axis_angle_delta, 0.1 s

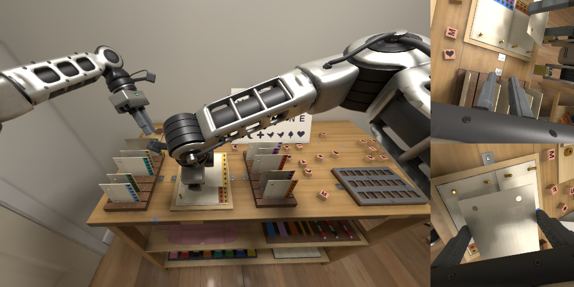R 398 37 100, 43 -1 -90, 90 -1 43, 99. L 507 193 167, -33 -40 -85, -93 1 36, 20. Base. Head -2 40. Camera 125 -3 430, 76 -3 -65, -3 -100 0

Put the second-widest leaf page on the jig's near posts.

right position: -0.3 0.8 -1.1; rotation: 0.03 1.00 0.00 8.0; gripper: 9.4
left position: 1.5 3.7 -0.9; rotation: -0.03 -1.00 0.00 9.0
base: 0.0 0.0 0.0
